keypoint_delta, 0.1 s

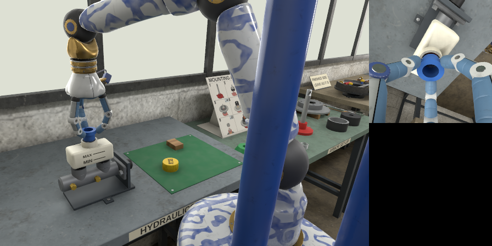R -233 294 675, 0 100 0, 64 1 -76, 33, tips 0 -23 147, 21 12 146, -22 14 147. Camera 1315, 2 37 93, 100 -5 0

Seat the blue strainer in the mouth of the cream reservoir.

R500505500509501489490500511t500515494i485491493m518488492
